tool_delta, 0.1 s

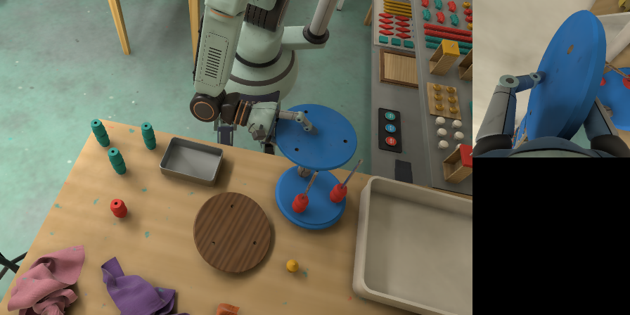R 212 662 473, 95 9 -29, -8 100 3, 3, tips 0 -17 144, 6 3 146, -3 4 146. Base. Camera 962, 5 85 52, 100 -6 0

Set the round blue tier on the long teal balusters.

R500500448501511502553t500537471i458476443m543473438
